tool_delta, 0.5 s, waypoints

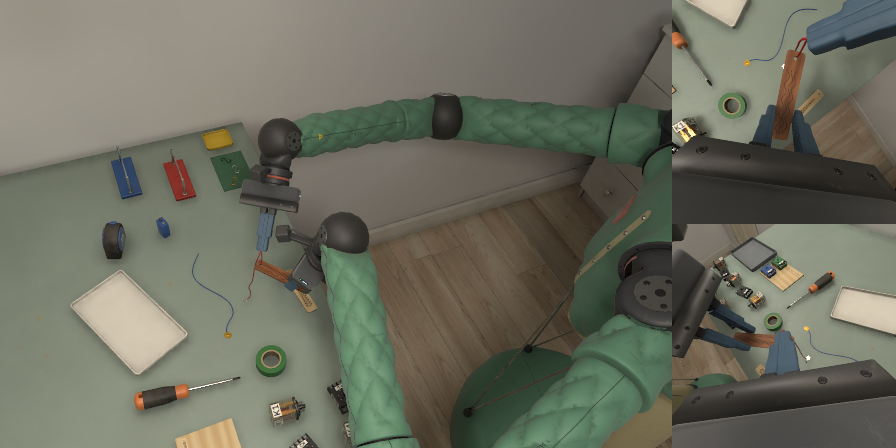R -66 994 735, -12 62 -78, -99 0 14, 0. L 2 1033 685, -37 91 18, 45 1 90, 24. Camera 1988, 6 78 62, 100 -8 0

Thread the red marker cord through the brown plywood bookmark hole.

R497500502 L500500500500500500494
